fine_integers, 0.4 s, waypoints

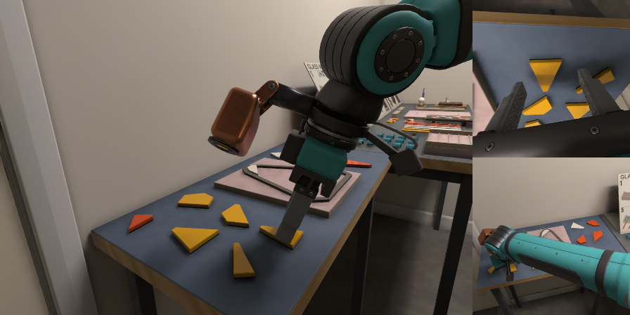R 451 574 41, 30 19 -93, -54 84 0, 66. Camera 229 828 229, 77 -57 -29, -61 -79 -4
45053,57365,4056,-7790,26723,1442,6584

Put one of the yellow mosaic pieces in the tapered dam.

44960,57072,1871,-7904,26704,1450,4956
